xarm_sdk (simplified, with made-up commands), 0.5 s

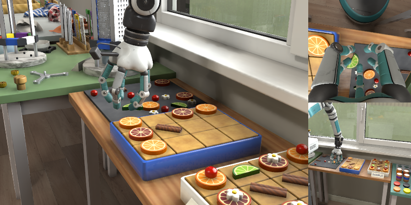R 511 -82 69, -20 11 -97, 71 71 -7, 47, tips 0 -32 147, 30 -9 147, 18 25 146, -18 26 147, -30 -10 146. Base. Camera 212 -940 400, 38 85 -35, 91 -41 -1
arm.set_servo_cartesian([510.9, -81.6, 68.8, -175.9, -12.5, 134.1])
arm.set_gripper_position(254)
arm.move_thumb(0.0, -31.6, 146.6)
arm.move_index(30.0, -9.4, 146.7)
arm.move_middle(18.3, 25.4, 146.4)
arm.move_ring(-18.5, 26.0, 146.5)
arm.move_little(-30.2, -10.2, 146.4)
base.move(0.0, 0.0, 0.0)

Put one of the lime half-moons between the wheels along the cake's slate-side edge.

arm.set_servo_cartesian([526.7, -162.1, 84.7, -175.7, -12.6, 151.0])
arm.set_gripper_position(251)
arm.move_thumb(0.0, -31.2, 146.8)
arm.move_index(30.3, -9.5, 146.8)
arm.move_middle(18.6, 26.0, 146.6)
arm.move_ring(-19.5, 23.0, 145.5)
arm.move_little(-28.2, -7.2, 146.4)
base.move(0.0, 0.2, 0.0)
